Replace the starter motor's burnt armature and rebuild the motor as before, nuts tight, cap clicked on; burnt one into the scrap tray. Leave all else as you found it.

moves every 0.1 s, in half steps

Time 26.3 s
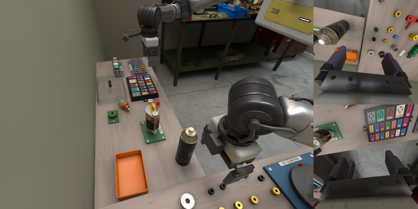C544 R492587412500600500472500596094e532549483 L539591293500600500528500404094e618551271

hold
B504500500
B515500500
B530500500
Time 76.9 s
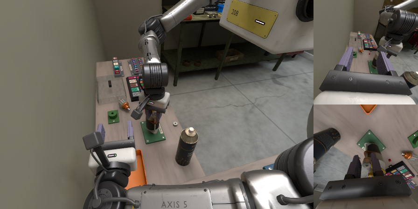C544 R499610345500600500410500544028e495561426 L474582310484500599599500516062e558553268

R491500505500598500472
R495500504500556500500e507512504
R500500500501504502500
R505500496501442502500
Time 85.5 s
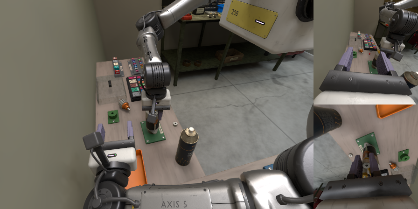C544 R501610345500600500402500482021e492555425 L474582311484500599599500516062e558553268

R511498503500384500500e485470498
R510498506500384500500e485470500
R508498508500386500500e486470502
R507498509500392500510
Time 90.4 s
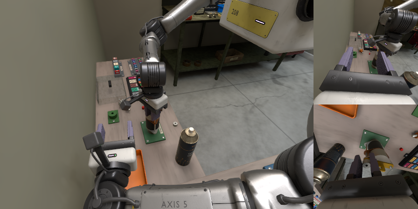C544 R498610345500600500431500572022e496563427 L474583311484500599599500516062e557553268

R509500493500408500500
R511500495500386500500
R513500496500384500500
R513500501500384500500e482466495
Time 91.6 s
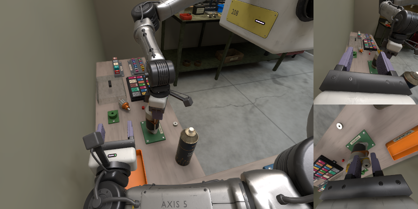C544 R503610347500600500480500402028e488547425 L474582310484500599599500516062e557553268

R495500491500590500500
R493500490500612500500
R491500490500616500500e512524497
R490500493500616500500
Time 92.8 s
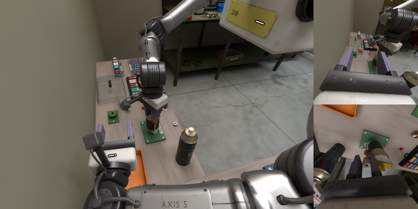C544 R498610345500600500431500572022e496563427 L474583311484500599599500516062e558553267

R509500493500408500500
R513500494500386500500
R513500496500384500500
R513500501500386500500e484466494
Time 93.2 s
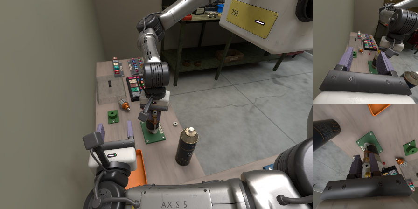C544 R500610344500600500400500503021e493557425 L474582311484500599599500516062e558553267

R513500503500386500500e482464497
R512500505500384500500
R510500507500384500500
R507500509500384500500
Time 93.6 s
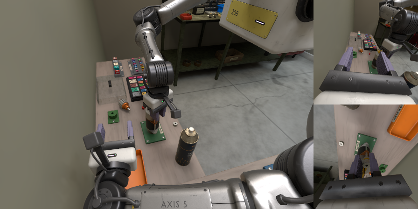C544 R503610346500600500434500425021e489550425 L474583311484500599599500516062e558553268

R505500509500392500510
R502500506500430500507
R501500502500470500500
hold
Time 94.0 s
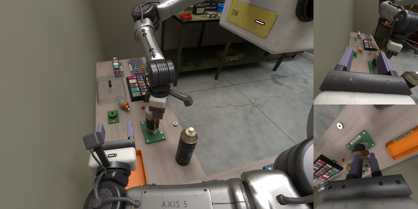C544 R503610347500600500482500402027e488547425 L474583311484500599599500516062e558553267

hold
hold
hold
hold
R498500494500548500500
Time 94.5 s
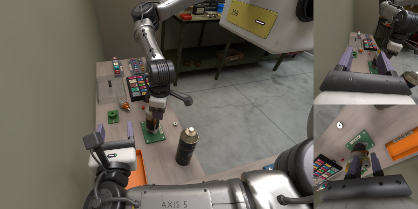C544 R503610347500600500478500402028e488547425 L474582310484500599599500516062e558553267

R495500491500598500500e510518497
R493500490500614500500
R489500491500614500500
R490500494500616500500
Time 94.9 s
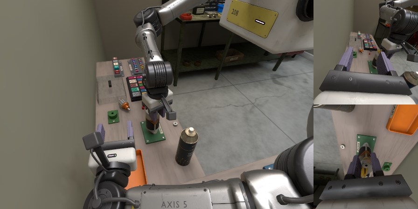C544 R501610345500600500412500453028e490552425 L474582310484500599599500516062e557553268

R489500497500616500500
R487500499500616500500
R488500501500614500500e512524505
R488502503501614502500e512524507
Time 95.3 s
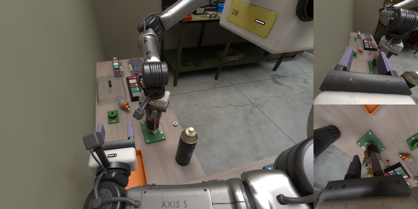C544 R499610345500600500407500538028e494558426 L474583311484500599599500516062e557553268

R489500505501608502472e514526506
R495500504500572500500
R499500502500522500500
R503500497500458500500
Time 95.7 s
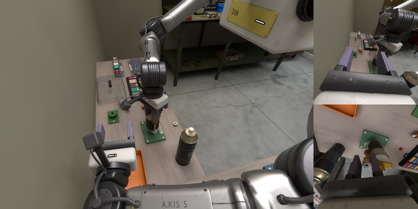C544 R498610345500600500428500569023e496562427 L474582310484500599599500516062e557553268

R509500493500406500500
R511500495500386500500
R513500496500382500500
R512498499500384500500e482466495
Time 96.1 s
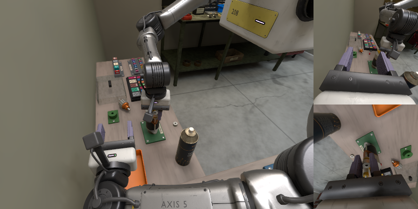C544 R500610345500600500400500502021e493557426 L474582311484500599599500516062e557553268

R513498503500384500500e482466497
R512498505500382500500e485468498
R510498507500382500500e485470500
R508498508500384500500e486470502
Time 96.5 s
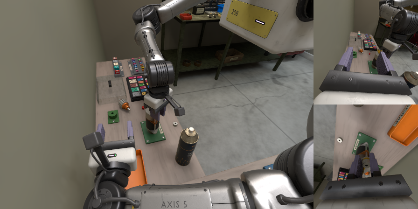C544 R503610346500600500445500417021e489550425 L474583311484500599599500516062e558553268

R507498509500390500500e488472501
R504496505500432500500
R502494501500476500500
hold
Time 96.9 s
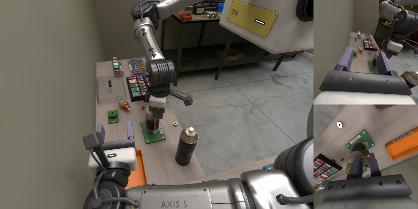C544 R503610347500600500483500401021e488546426 L474582310484500599599500516062e557553268

hold
R501498498
R501500498500502500510
R501502498500502500507
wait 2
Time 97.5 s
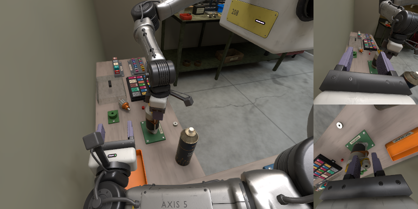C544 R503610347500600500483500401031e488546425 L474582310484500599599500516062e557553268

R498500501500508500500
R497498497500550500500
R495500491500594500500
R495502489500614500500
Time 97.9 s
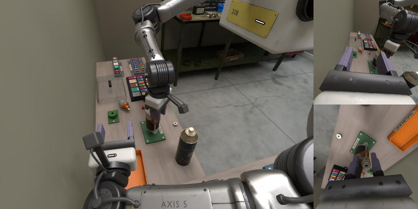C544 R503610346500600500439500421028e489549425 L474583310484500599599500516062e557553268

R491500490500616500500e512526499
R488500495500616500500e511524501
R487500497500618500500e513526503
R487500499500618500500e514528504
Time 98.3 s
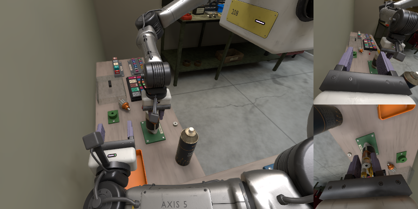C544 R500610344500600500400500498028e492555425 L474582310484500599599500516062e558553268

R488500501500618500500e514530506
R488500503500618500500e517532508
R489500505500608500472e515528508
R493502504500568500500
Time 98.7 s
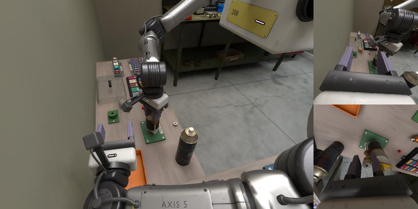C544 R498610345500600500430500572028e495561427 L474583310484500599599500516062e558553268

hold
hold
hold
hold
R502500499500492500500
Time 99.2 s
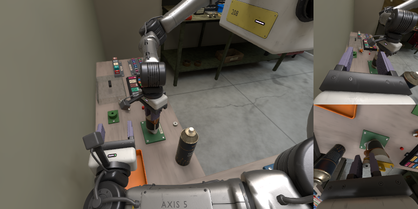C544 R498610345500600500433500574021e496562427 L474582311484500599599500516062e558553267

R505498496500450500500
R511498495500406500500
R513498494500386500500
R513500496500384500500
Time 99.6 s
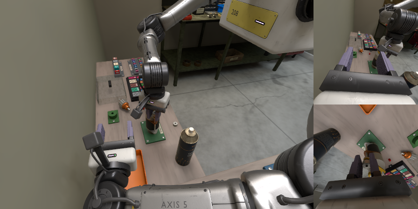C544 R499610344500600500403500524021e493558426 L474582310484500599599500516062e558553267

R513500501500384500500e484466496
R512500505500382500500e483466499
R510500507500382500500e485470500
R510500507500384500500e485472500
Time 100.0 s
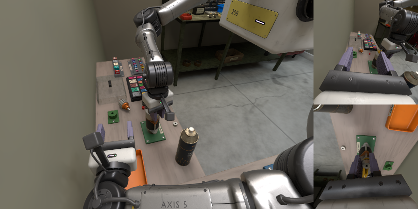C544 R502610345500600500421500439021e490551425 L474583310484500599599500516062e557553268

R507498510500384500500e485470500
R505498511502392499500
R502496506500432500500
R501496502500476500500
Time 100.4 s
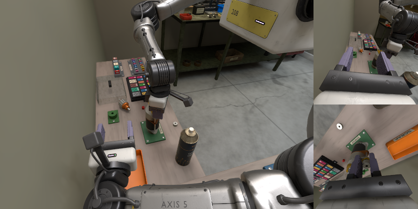C544 R503610347500600500481500402021e488546425 L474582310484500599599500516062e558553268

hold
hold
hold
R501476502500506500500
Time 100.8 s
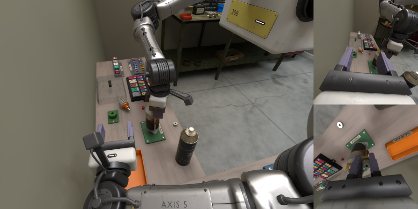C544 R503609347500600500483500402021e487546425 L474583310484500599599500516062e558553268

R502452508500514500500
R502438531500530500500
R508440558499542498500
R513464584501546498500
